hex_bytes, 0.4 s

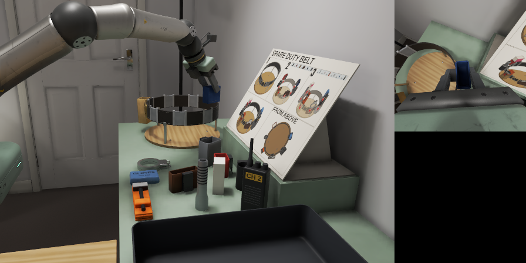R 52 216 1135, 42 82 39, 68 0 -73, 42. Camera 434, 1 32 95, 100 -2 0

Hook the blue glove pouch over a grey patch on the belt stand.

74882C95F800800800B64
